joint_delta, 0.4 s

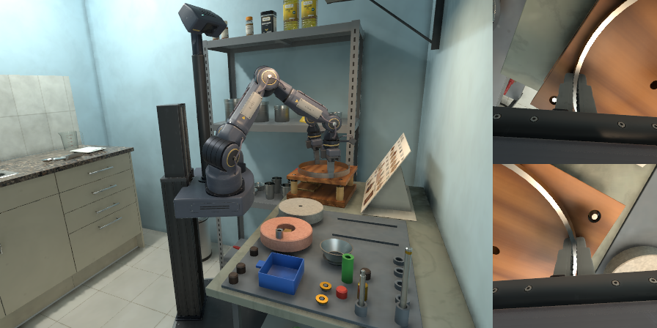R joints -51 58 -51 87 27 56 -2, 507 -57 131, 1 0 -100, 2 -100 0, 5. L joints -15 35 -11 99 -21 44 22, 500 171 132, 11 0 -99, 1 -100 0, 5. Torso joints 548. Base. Camera 180 -1244 503, -2 97 -25, 100 1 -5

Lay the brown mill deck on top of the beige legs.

R512510514505505480488495 L501517493503496477513495 B500500500
